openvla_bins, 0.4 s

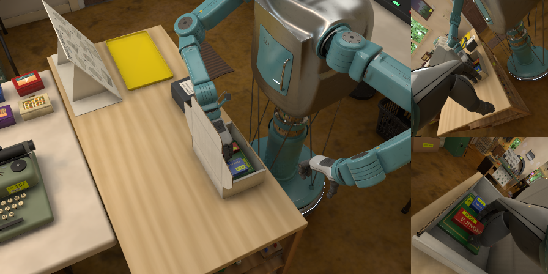R 60 51 1411, 1 65 76, 43 68 -59, 42, tips 14 17 125, 21 73 125, 4 74 125. L 312 130 1125, 1 65 76, 61 60 -52, 70, tips 15 -4 125, 22 -89 125, 4 -89 125. Base. Camera 1899, -1 -65 -76

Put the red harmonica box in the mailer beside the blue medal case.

128 124 123 128 128 128 111 129 130 128 128 128 128 129 128 128 128 128 128 128 128 128 186 128 128 128 128 128 128 128 128 128 128 128 128
